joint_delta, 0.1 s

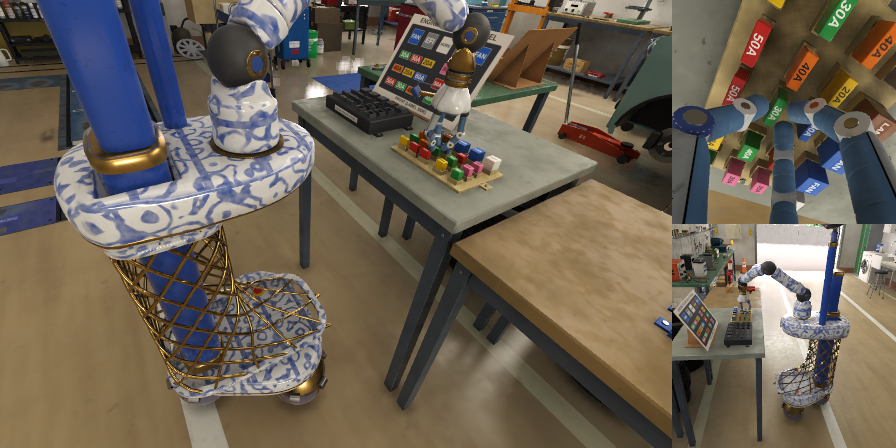R joints -21 50 -57 99 49 59 -55, 514 -154 899, 0 0 -100, 100 0 0, 15, tips 0 -23 147, 10 6 147, -10 6 147. Torso joints 535. Base. Camera -145 -663 1254, 44 63 -63, 85 -53 7

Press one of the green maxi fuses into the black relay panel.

R503504506502505493498501t500500500i501500500m499500500 B500500500
